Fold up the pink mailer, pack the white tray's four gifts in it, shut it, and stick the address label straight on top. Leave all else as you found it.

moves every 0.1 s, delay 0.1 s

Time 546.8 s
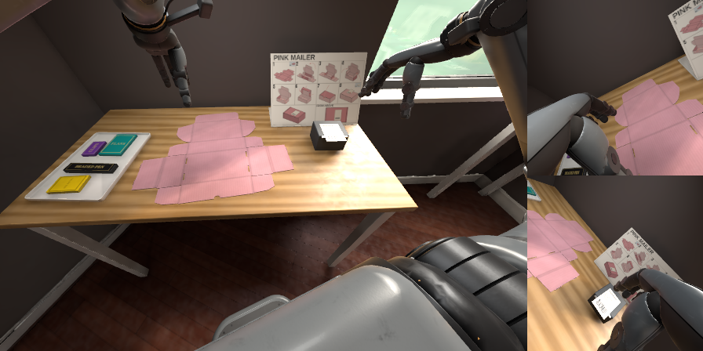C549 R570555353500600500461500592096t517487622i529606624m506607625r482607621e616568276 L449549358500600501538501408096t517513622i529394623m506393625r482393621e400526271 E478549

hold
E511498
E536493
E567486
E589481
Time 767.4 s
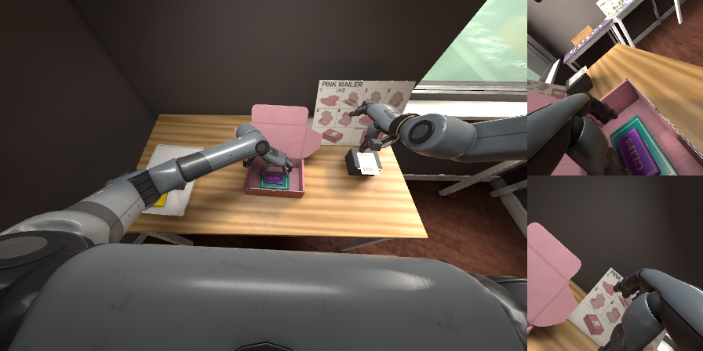C561 R569605343498595531493469595096t517487622i529605624m506607624r482607621e599501253 L509667343498600500400498508095t517510623i528401626m506396624r482397621e420602291 E503561

L500483500t500492501i500501499m500505500r500504500
L498468500500498500500t500486501i499507499m500511500r501509500
L486468500500490500500t500486501i499507499m500512501r501511500
L472478499499481500500t500489500i500505498m500512500r501511500
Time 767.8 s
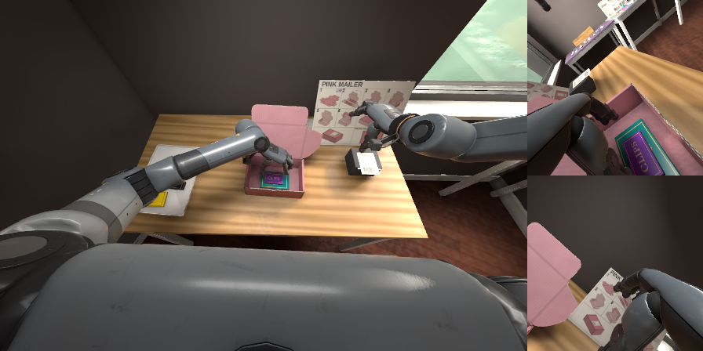C561 R569605343498595531493469595096t517487622i529605624m506607624r482607621e599501253 L509662343499600501400499508088t517505623i528403626m506399624r483399621e418600292 E503561

L461486498499476500500t500490500i499506499m500512500r501511500
L453491497500475500500t500495500i499510500m500506500r501510500
L446496497500476500500t500496500i500505500m500505500r500504500
L442501497500477501500i500505500m500503500r500503500
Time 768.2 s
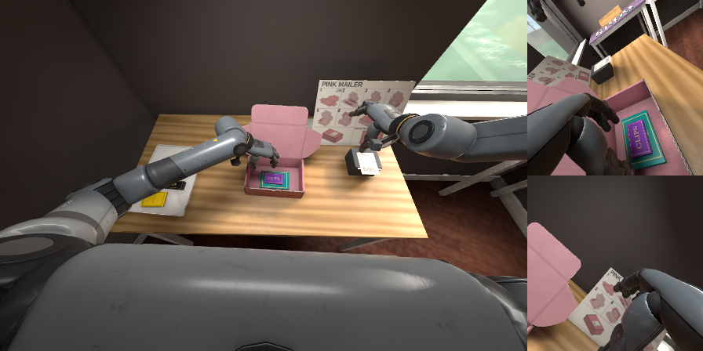C561 R569605343498595531493469595096t517487622i529605624m506607624r482607621e600501253 L494653343499600500403499475058t517490624i527415625m506416625r484416621e403600281 E503561

L439505497499477501500t500496500i500501500m500502500
L438507496499478500500t499500500i500502500m500501500
L438509496500480500500t500496500i500503500m500502500
L438510496500481501500t500501500i500501500m500501500
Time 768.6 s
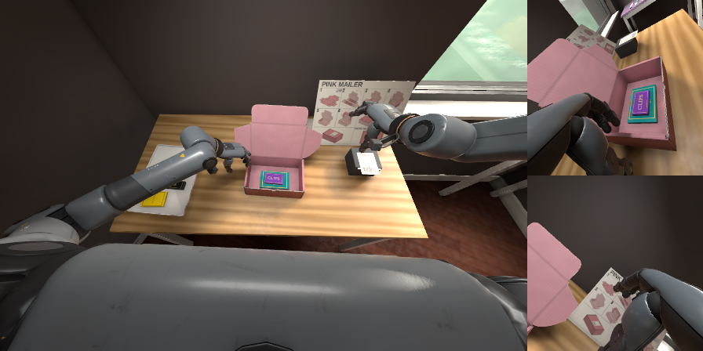C561 R569605343498595531493469595096t517487622i529605624m506607624r482607621e599501253 L468654341499600499417499444052t517487624i527418625m506418625r484418621e388596264 E503561

L439510497500482501500
L440511497500482501500
L440512497500482501500
L439512497500482501500
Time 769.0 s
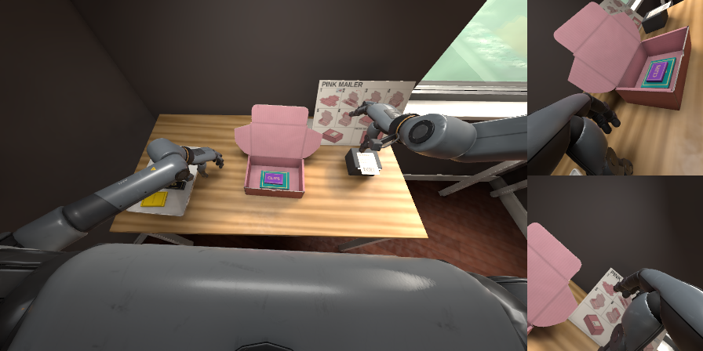C561 R569605343498595531493469595096t517487622i529605624m506607624r482607621e600501253 L442658340500600499435499424051t517487624i527420625m506419625r484418621e379590249 E503561

L439511497500482501500
L439511496500482500500
L439510496500482500500
L439510497500481501500
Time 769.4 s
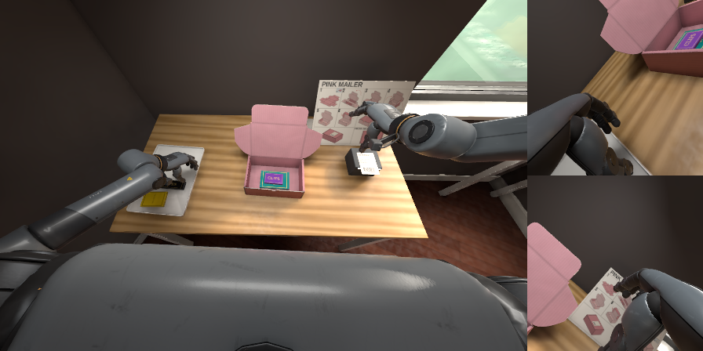C561 R569605343498595531493469595096t517487622i529605624m506607624r482607621e600501253 L416663339500600499458499409052t517488624i527420625m506419625r484418621e376584238 E503561

L439509497500480501500
L444507496500481501500
L465504498500488501500
L488501499
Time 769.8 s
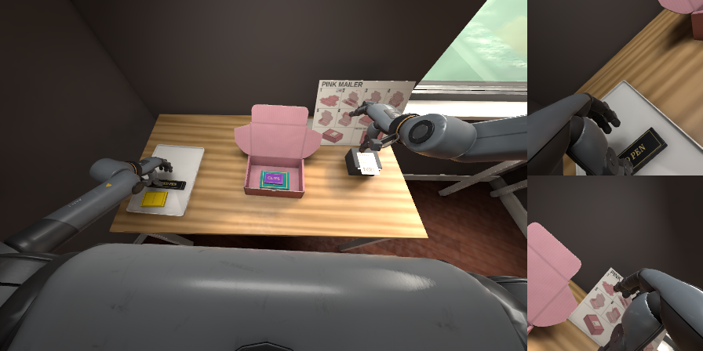C561 R569605343498595531493469595096t517487622i529605624m506607624r482607621e600501253 L390666337500600499485499401052t517488624i527420625m506419625r484418621e376583232 E503561

L499500500500499501500
hold
hold
hold
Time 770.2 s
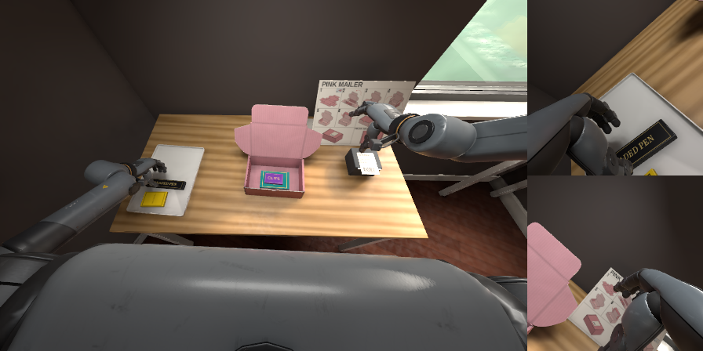C561 R569605343498595531493469595096t517487622i529605624m506607624r482607621e599501253 L387667337500600498490498401052t517488624i527420625m506419625r484418621e376584231 E503561

hold
hold
hold
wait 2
L498516504
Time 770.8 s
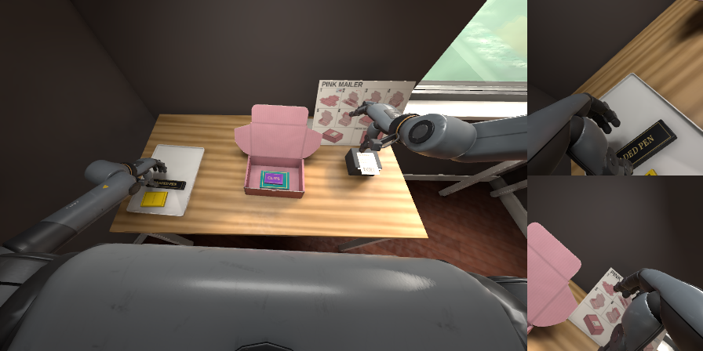C561 R569605343498595531493469595096t517487622i529605624m506607624r482607621e599501253 L387667337500600499490498401052t517488624i527420625m506419625r484418621e376584231 E503561

L497532506
L498534506
L498527504500499500500
L499521502
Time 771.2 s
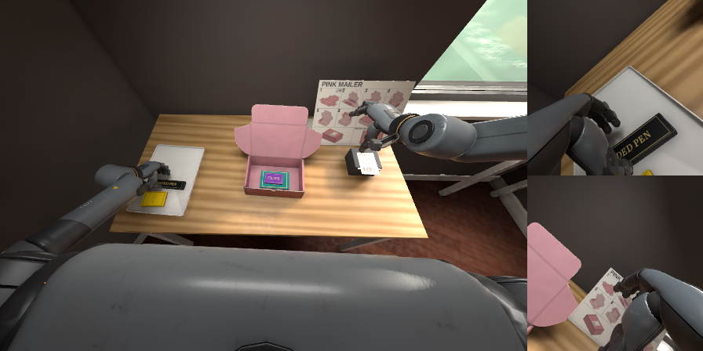C561 R569605343498595531493469595096t517487622i529605624m506607624r482607621e600501253 L386677339500600498490498401052t517488624i527419625m506419625r484418621e379590235 E503561

L500517501500500500500
L501510500
hold
Lm500499500
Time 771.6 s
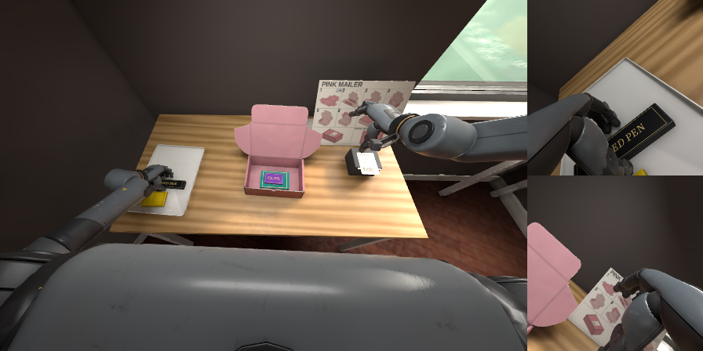C561 R569605343498595531493469595096t517487622i529605624m506607624r482607621e599501253 L386684340500600498490498401052t517488624i527420625m506420625r484418621e382594237 E503561

Li500499500
hold
Lm500499500
hold
Lt500499500i500501500m500501500r500502500
Lt500493500i499507500m500507500r501507500
L500501500t500488500i499511500m500512500r501512500
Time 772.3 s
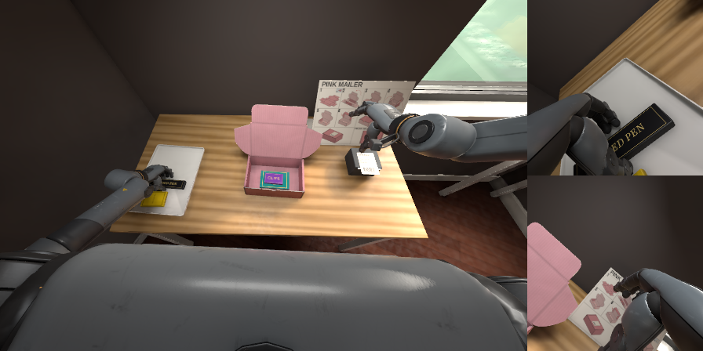C561 R569605343498595531493469595096t517487622i529605624m506607624r482607621e599501253 L386684340500600499490499400051t517487624i527420625m506420624r484420621e382595237 E503561

Lt500496500i500504500m500504500r500505500
Lt500493499i500504500m500501500r500505499
Lt501486497i500507499m500502499
Lt502479495i499511498m500505499r500503500
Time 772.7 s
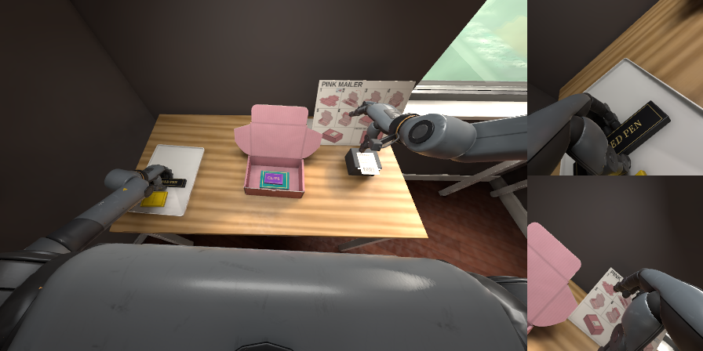C561 R569605343498595531493469595096t517487622i529605624m506607624r482607621e599501253 L386684340500600499490499400037t517480624i526426625m506426625r485428621e382594237 E503561

Lt501481495i499512497m500505498r500503499
Lt501481495i499514497m500508498r500504499
hold
hold
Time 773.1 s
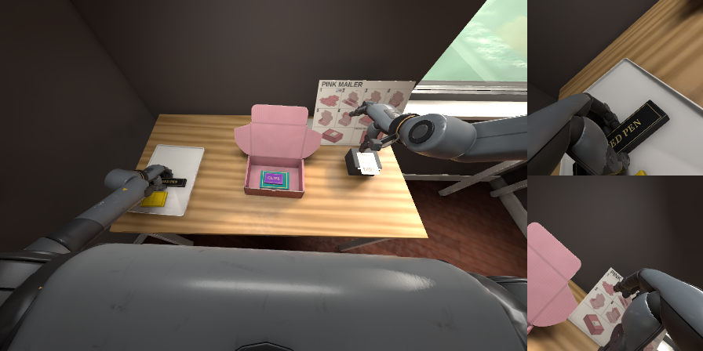C561 R569605343498595531493469595096t517487622i529605624m506607624r482607621e599501253 L386684340500600499490499401034t517478623i526427625m506427624r485428621e382594237 E503561

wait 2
L500498499
L500494499
L500485501
L501477501
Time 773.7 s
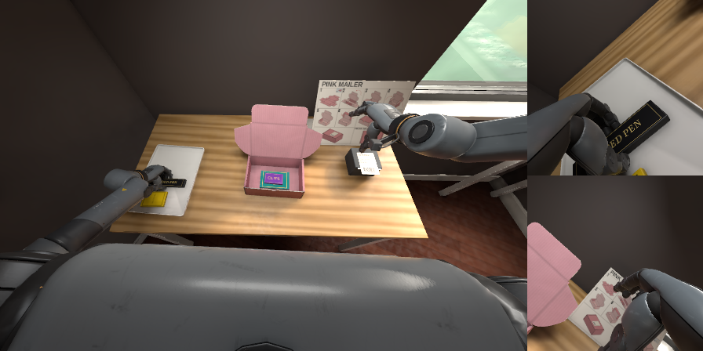C561 R569605343498595531493469595096t517487622i529605624m506607624r482607621e599501253 L386683340500600498490498400034t517479623i526427625m506428624r485429621e381594236 E503561

L519471501
L543468501
L557470501
L562474501
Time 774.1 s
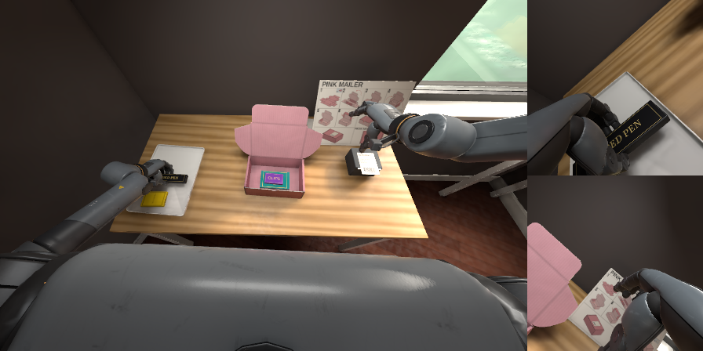C561 R569605343498595531493469595096t517487622i529605624m506607624r482607621e600501253 L395672340500600498490498401034t517479623i526428625m506428624r485429621e381592233 E503561

L564479501
L564481502
L564484502
L566486502
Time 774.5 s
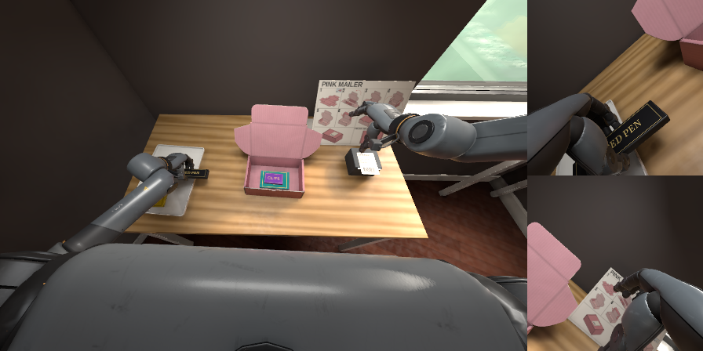C561 R569605343498595531493469595096t517487622i529605624m506607624r482607621e599501253 L418663340500600498490498400034t517479623i526428625m506428624r485429621e386600233 E503561

L566488502
L566490502
L566492502500499499500
L567493502
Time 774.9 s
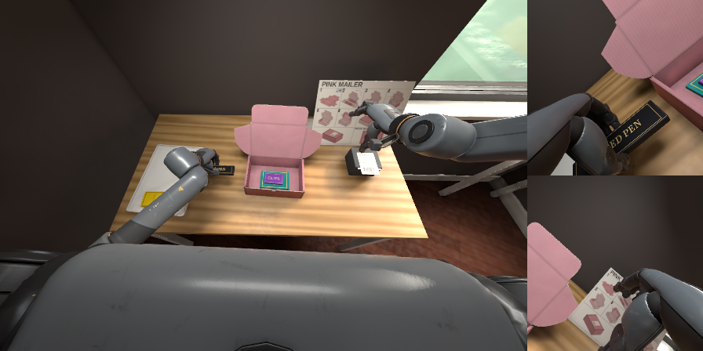C561 R569605343498595531493469595096t517487622i529605624m506607624r482607621e599501253 L450657341500600498490498400034t517479623i526428625m506428624r485429621e398611242 E503561

L567495502500500500500e537517529
L567496502
L566499503
L566502503
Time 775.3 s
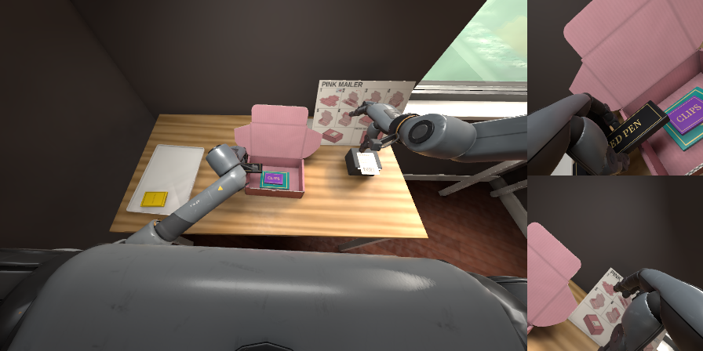C561 R569605343498595531493469595096t517487622i529605624m506607624r482607621e599501253 L478654342500600498491498400034t517479623i526428625m506428624r485429621e414619253 E503561

L565508504
L562514505e541499526
L541512504e524496521
L515505502e508498510
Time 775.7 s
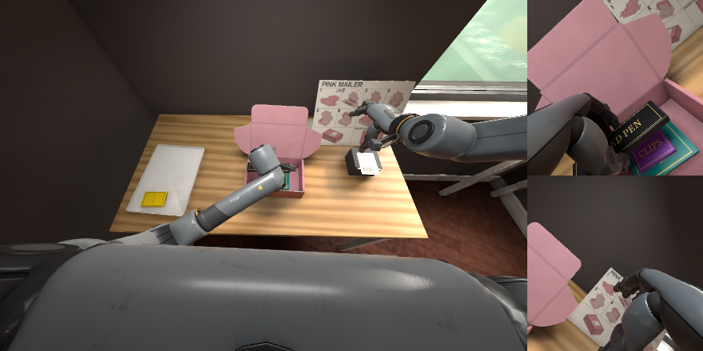C561 R569605343498595531493469595096t517487622i529605624m506607624r482607621e599501253 L503657344500600498491498400034t517479623i526428625m506428624r485429621e434621264 E503561

Le499500501
hold
hold
L500500500
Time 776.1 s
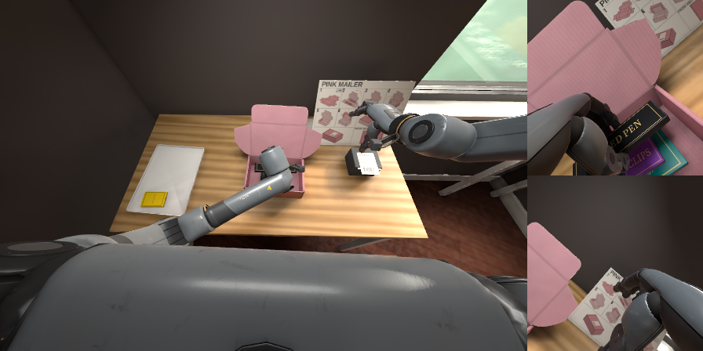C561 R569605343498595531493469595096t517487622i529605624m506607624r482607621e599501253 L510659344500600498491498400034t517479623i526428625m506428624r485429621e435621267 E503561

hold
hold
hold
L499500500500499500500
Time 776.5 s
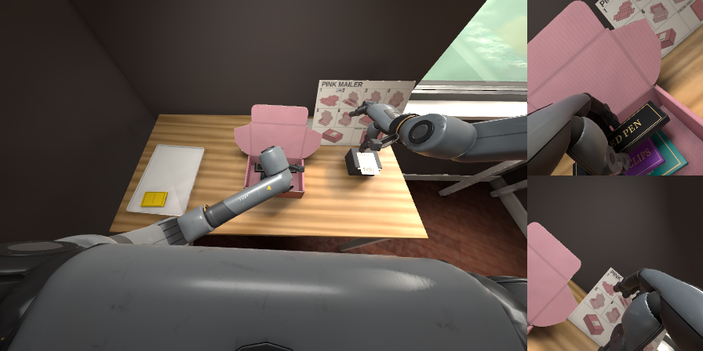C561 R569605343498595531493469595096t517487622i529605624m506607624r482607621e599501253 L510659344500600498491498400034t517479623i526428625m506428624r485429621e435621266 E503561

hold
hold
L502512498e495498505
L502529497e492497507
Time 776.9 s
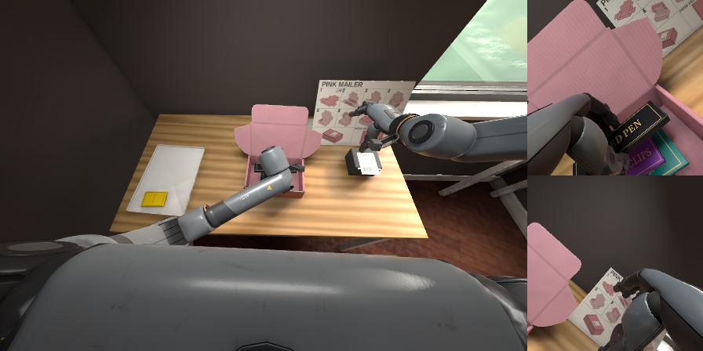C561 R569605343498595531493469595096t517487622i529605624m506607624r482607621e599501253 L510659344500600498492498400034t517479623i526428625m506428624r485429621e436621267 E503561

L500537498e496498503
L500534499e501500498
L500528499e503501498
L501521499
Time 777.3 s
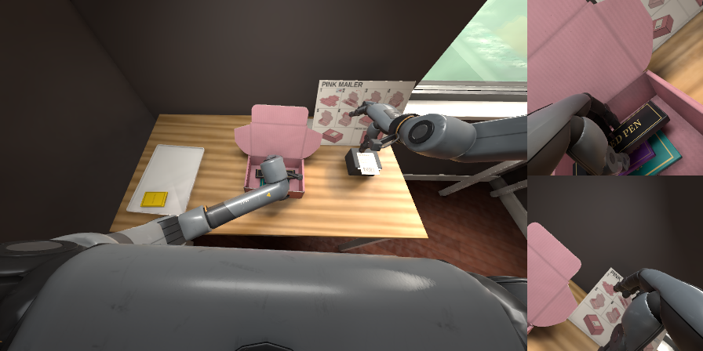C561 R569605343498595531493469595096t517487622i529605624m506607624r482607621e600501253 L511673344500600498492498400034t517479623i526428625m506428624r485429621e434620268 E503561

L501513499
hold
hold
hold
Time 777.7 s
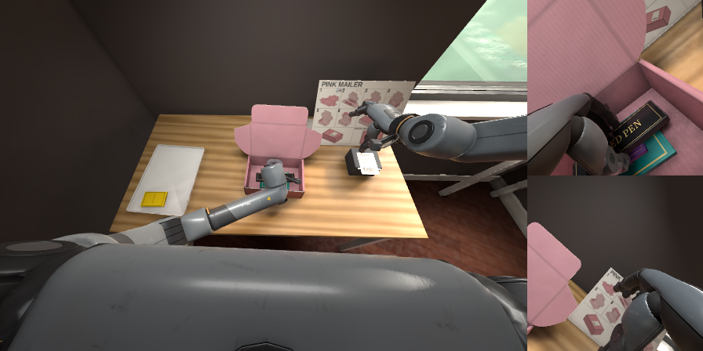C561 R569605343498595531493469595096t517487622i529605624m506607624r482607621e599501253 L511679344500600498492498400034t517479623i526428625m506428624r485429621e435620268 E503561

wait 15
Lt502484497i499509498m500504499r500502500
Lt501494499i500504499m500502499r500501500
Lt500501500i500499500m500499500r500499500
Lt500501500i500499500m500499500
Lt500501500i500498500m500498500r500498500
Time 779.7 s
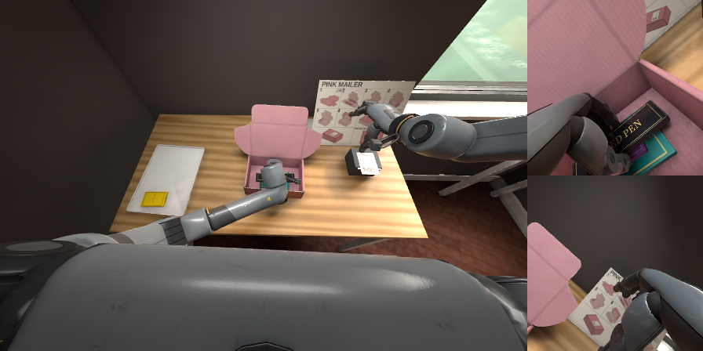C561 R569605343498595531493469595096t517487622i529605624m506607624r482607621e599501253 L511679344500600498492498400037t517481623i526426624m506427624r485428621e435620267 E503561

Lt500502500i500498500m500497500r500497500
Lt500505500i500495500m500494500r499494500
Lt500506500i501494500m500491501r499492500
Lm500491501
Li500498500m500495501
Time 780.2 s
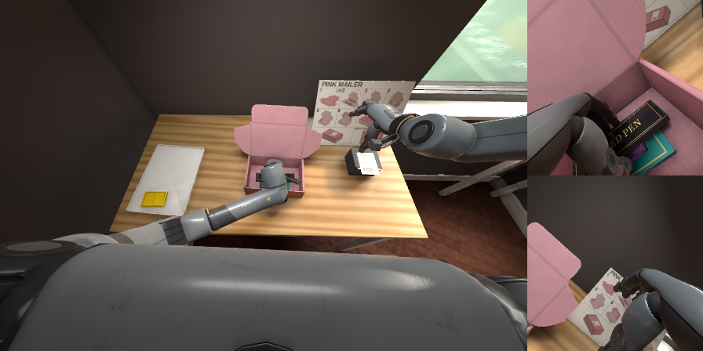C561 R569605343498595531493469595096t517487622i529605624m506607624r482607621e599501253 L511679344500600498492498400045t517484623i526422625m506424623r485423621e435620267 E503561

Lm500501500
Lm500502500
L500499500
L500491500
L500481500
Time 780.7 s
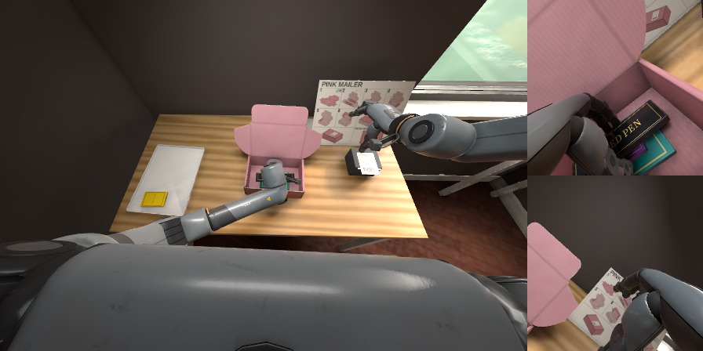C561 R569605343498595531493469595096t517487622i529605624m506607624r482607621e599501253 L511678343500600498492498400052t517488623i527419625m506419625r484419621e435620267 E503561

L500469500
L500461500
L500471500
hold
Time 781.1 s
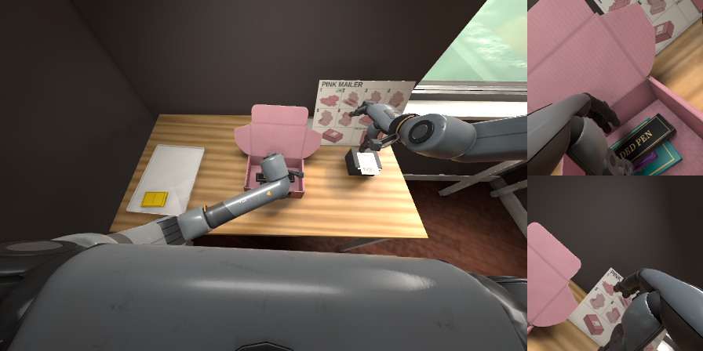C561 R569605343498595531493469595096t517487622i529605624m506607624r482607621e599501253 L511665344501600498492499400052t517488623i527419625m506419625r484419621e434620268 E503561

hold
hold
L500500500
Li500499500
L500494500t500506500i501494500m500494500r499494500
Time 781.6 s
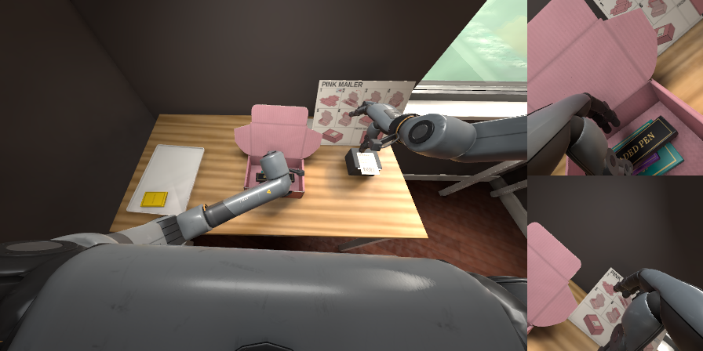C561 R569605343498595531493469595096t517487622i529605624m506607624r482607621e599501253 L511664344500600498492498400052t517488623i527419625m506419625r484419621e434620268 E503561

L500486500t500512500i501488500m500488500r499488500e498498505
L485481499t500514500i501487500m500486500r499487500
L460479496500499500500m500491500
L443482493
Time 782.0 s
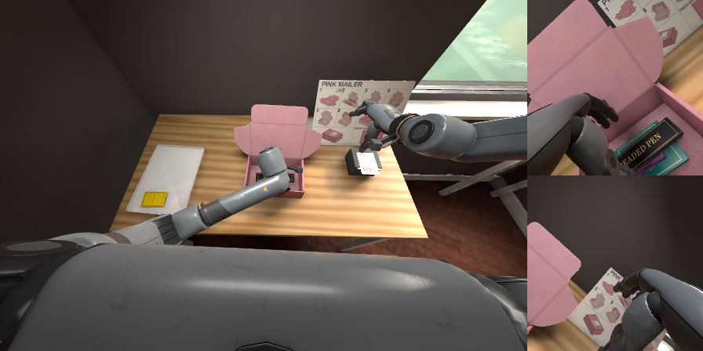C561 R569605343498595531493469595096t517487622i529605624m506607624r482607621e599501253 L506658343500600498492498400078t517500624i528406625m506406625r483406621e431620268 E503561

L437488491500499500500t500501500
L436494491r500499500e453490474
L437498491499499501500e453486473
L437501492e456482470
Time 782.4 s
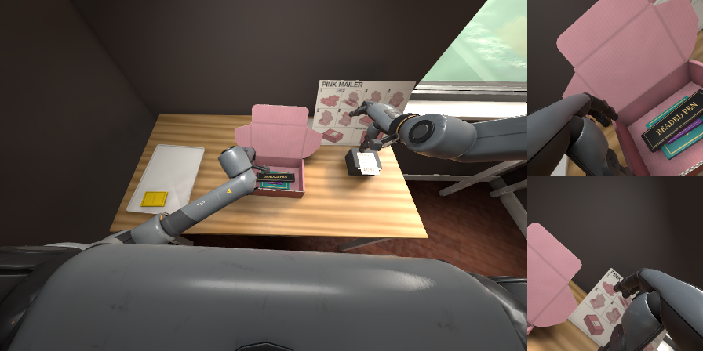C561 R569605343498595531493469595096t517487622i529605624m506607624r482607621e600501253 L480653340500600499494499400082t517503623i528405625m506404625r483404621e413617258 E503561

L437503491500499500500e459479467
L438505490500499500500e462475466
L437506490e466472467
L437507490500499500500e469469469
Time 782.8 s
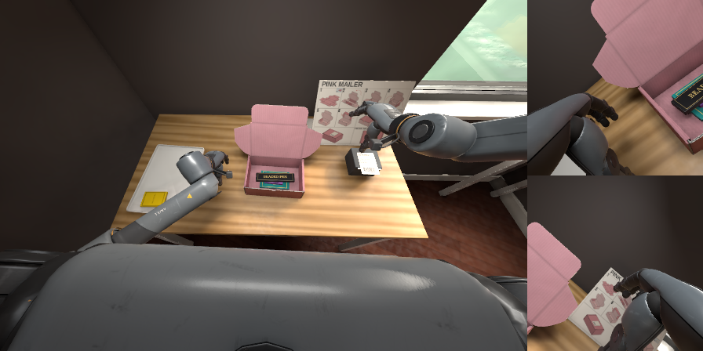C561 R569605343498595531493469595096t517487622i529605624m506607624r482607621e599501253 L453655336500600498495498400082t517503624i528404625m506404625r483404621e394608244 E503561

L437508490
L438509490500499501500
L438509489500499501500
L438510488
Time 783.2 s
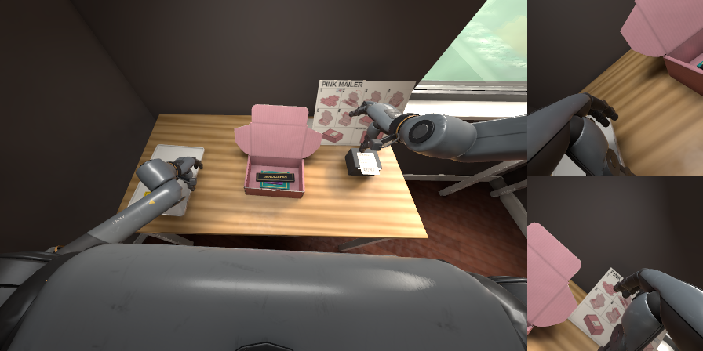C561 R569605343498595531493469595096t517487622i529605624m506607624r482607621e600501253 L426658331500600498496498400082t517503624i528404625m506404625r483404621e382595231 E503561

L438510488500499500500
L438511487500498500500
L439511486e490470491
L439512484500499501500e490469494
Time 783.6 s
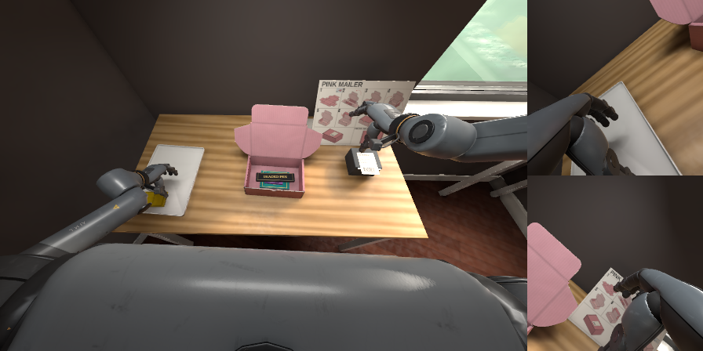C561 R569605343498595531493469595096t517487622i529605624m506607624r482607621e600501253 L399663326501600498497498400082t517503624i528404625m506404625r483404621e376581223 E503561

L441511482500499501500
L457508485
L480503493500499500500
hold
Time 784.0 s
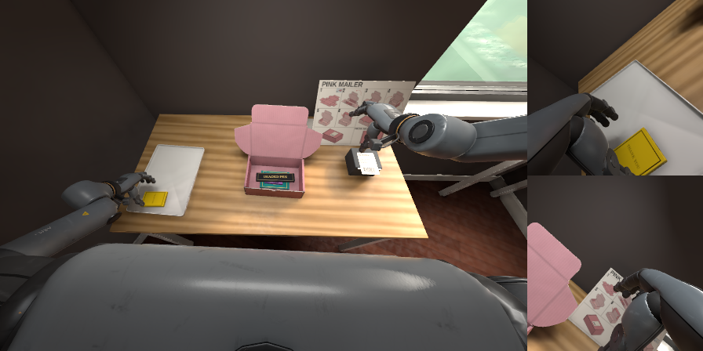C561 R569605343498595531493469595096t517487622i529605624m506607624r482607621e600501253 L379666320500600498498498400082t517503624i528404625m506404625r483404621e373569221 E503561

hold
hold
hold
hold
